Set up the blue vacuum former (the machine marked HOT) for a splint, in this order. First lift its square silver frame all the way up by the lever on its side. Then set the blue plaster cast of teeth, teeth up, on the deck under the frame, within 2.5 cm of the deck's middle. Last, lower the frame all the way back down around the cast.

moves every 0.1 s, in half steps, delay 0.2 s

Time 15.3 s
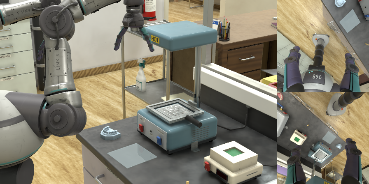C522 R495586555500600500403500524083t500450596i508549597m492549597e447566540 L432606595500600500597500477083t500550596i508451597m492451597e384578571

hold
R500504500 L500504500
R500518500e500518500 L500518500e500518500
R500536500e500536500 L500536500e500536500
R498548499e497546501 L501548498e497544501
R499550497e496544501 L501550498e495542503
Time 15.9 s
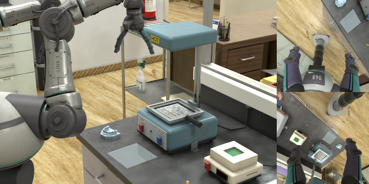C522 R495589555500600500403500524083t500450596i508549597m492549597e447567540 L432609595500600500597500477083t500550596i508451597m492451597e384579571

R501546498e497542501 L498546499e497542501
R500536500e503540499 L498536499e501542498
R500522500e507534498 L500522500e506536496
hold
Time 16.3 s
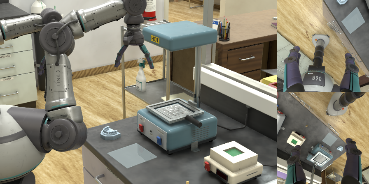C522 R495599555500600500403500524083t500450596i508549597m492549597e446577540 L432619595500600500597500477083t500550596i508451597m492451597e383588572

hold
hold
hold
hold
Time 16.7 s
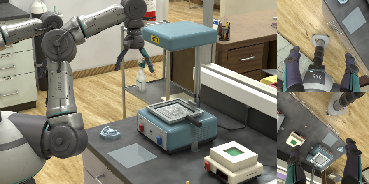C522 R495601555500600500403500524083t500450596i508549597m492549597e447581540 L432621595500600500597500477083t500550596i508451597m492451597e384593571

R512520515501494490500t500503500i500497500m500497500 L474500502
R525542532504486476500t500507500i500493500m500493500 L446500503
R537564548505478466500t500510500i500490500m500490500 L427500505
R546580558506474458500t500511500i500490500m500490500e473518523 L420500507
R553590562507472454500t500509500i500490500m500490500e482512511 L420498507
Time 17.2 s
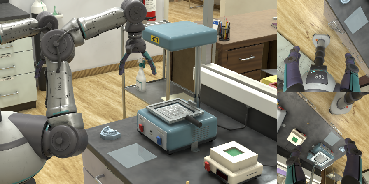C522 R498606558508600502402507519081t500453596i508546597m492546597e445583542 L427621595500600500597500477083t500550596i508451597m492451597e378591572

R554590565508472452500t500507500i500489500m500489500e492510512 L422500507
R554590567508470452500t500505500i500490500m500490500e502516524 L429500505
R554592567507470454500t500505500i500496500m500496500e514522532 L441500505
R555594567509472454500t500506500i500496500m500496500e532524536 L467500504
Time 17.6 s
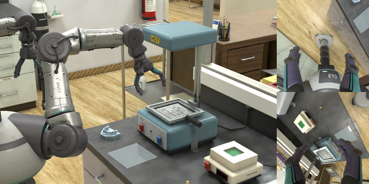C522 R509624572538592511407538501057t500465596i508533597m492533597e442586545 L410621597500600500597500477083t500550596i508451597m492451597e361589572

R556594565509474454500t500501500i500496499m500496499e554522535 L489500501
R556594565508474456500t500513498i500485497m500485497
R556594565508474458500t500499500i500499500m500499500
R559588564507476460500t500501500e612550525
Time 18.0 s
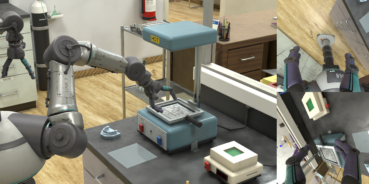C522 R521643586562574526427567486045t500470597i508527597m492527597e448590553 L402621598500600500597500477083t500550596i508451597m492451597e354589572

R560578560507476460500t500499500i500504501m500504501
R553558550507480467500t500500499i500504500m500504500
R544538534506486477500i500502500m500502500
R524518517502492488500t500499500
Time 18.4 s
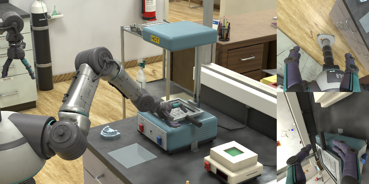C522 R534662600575552541453585478040t500473596i508524597m492524597e470600558 L402621598500600500597500477083t500550596i508451597m492451597e354589572

R509506505
hold
hold
R516506510t500502500i500498500m500498500
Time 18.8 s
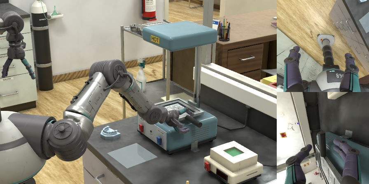C522 R539667604577543547464590477042t500473596i508526597m492526597e476608560 L402621598500600500597500477083t500550596i508451597m492451597e354589572

R530514517t500505500i500495500m500495500
R535518520
R532516519t500505500i500495500m500495500
R520510511t500505500i500495500m500495500
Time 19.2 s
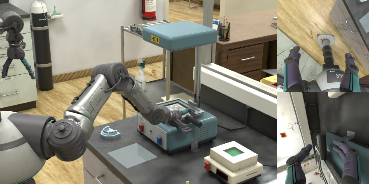C522 R543668606577543547464590477039t500474596i508524597m492524597e478611561 L402621598500600500597500477083t500550596i508451597m492451597e354589572

R508504503t500505500i500495500m500495500
Rt500505500i500495500m500495500
Rt500505500i500495500m500495500
Rt500505500i500495500m500495500
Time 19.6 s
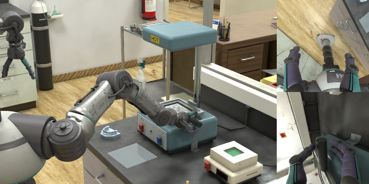C522 R547671609577543547464590477025t500481596i508518597m492518597e481617562 L402621598500600500597500477083t500550596i508451597m492451597e354589572

R500494500t500505500i500495500m500495500
R500474500t500501500i500495500m500495500
R500450500t500501500i500498500m500498500
R500422500t500514494i500485494m500485494 L499498497
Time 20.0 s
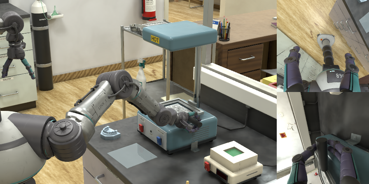C522 R547670609577543547464590477017t500485596i508513597m492513597e481617562 L402621598500600500597500477083t500550596i508451597m492451597e354589572

R498402499t500525484i500469486m500469486
R496396499t500529476i500460479m500460479
R496400499t500520483
R495410496t500519485
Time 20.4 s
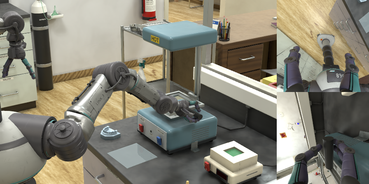C522 R548657609577543547463590477014t500496592i508522599m492521599e477608560 L402621598500600500597500477083t500550596i508451597m492451597e354589572

R493428496t500518486
R494448498
R494462498t500519485
R495476496
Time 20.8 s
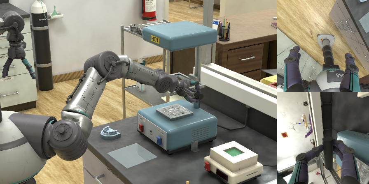C522 R548639609577543547463590477012t500497591i508521599m492521599e471601559 L402621598500600500597500477083t500550596i508451597m492451597e354589572

hold
hold
hold
R496502499t500510493i500479493m500479493
